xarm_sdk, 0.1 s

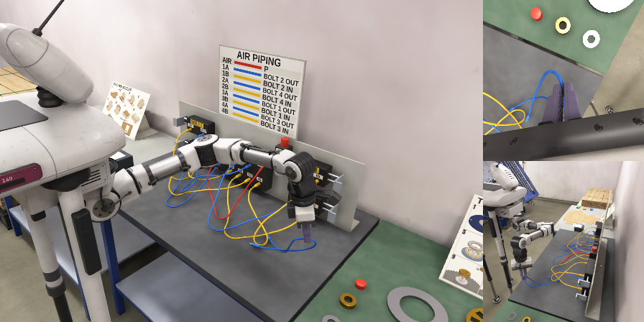R 579 -503 1071, 12 -17 -98, -81 -58 0, 5. Base. Camera -150 -853 1705, 69 57 -46, 65 -76 4
arm.set_servo_cartesian([578.8, -503.1, 1071.1, -179.9, -11.8, -54.6])
arm.set_gripper_position(36)
base.move(0.0, 0.0, 0.0)

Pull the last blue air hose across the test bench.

arm.set_servo_cartesian([584.9, -497.4, 1113.0, -179.9, -11.8, -67.8])
arm.set_gripper_position(2)
